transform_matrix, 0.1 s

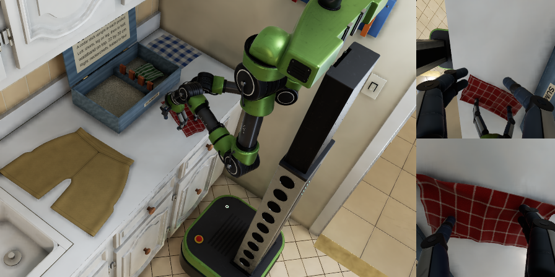R 476 -50 25, 0 0 -100, -100 9 0, 114, tips 0 -65 149, 12 66 149, -12 66 149. L 432 117 113, -3 -3 -100, 100 1 -3, 61, tips 0 40 145, 12 -39 146, -12 -39 147. Base. Camera -259 1169 1539, 28 -58 -77, -79 -59 15
right matrix: -0.087 -0.996 -0.004 0.476 -0.996 0.087 0.002 -0.050 -0.001 0.004 -1.000 0.025; gripper: 0.114; thumb: 0.000 -0.065 0.149; index: 0.012 0.066 0.149; middle: -0.012 0.066 0.149
left matrix: -0.015 0.999 -0.034 0.432 1.000 0.014 -0.027 0.117 -0.026 -0.034 -0.999 0.113; gripper: 0.061; thumb: 0.000 0.040 0.145; index: 0.012 -0.039 0.146; middle: -0.012 -0.039 0.147
base: 0.000 0.000 0.000

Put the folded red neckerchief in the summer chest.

right matrix: -0.127 -0.992 -0.012 0.475 -0.992 0.127 0.008 -0.051 -0.007 0.013 -1.000 0.034; gripper: 0.118; thumb: 0.000 -0.070 0.146; index: 0.012 0.068 0.147; middle: -0.012 0.068 0.147
left matrix: 0.041 0.999 -0.034 0.445 0.998 -0.043 -0.053 0.093 -0.054 -0.032 -0.998 0.103; gripper: 0.064; thumb: 0.000 0.041 0.145; index: 0.012 -0.040 0.146; middle: -0.012 -0.040 0.147
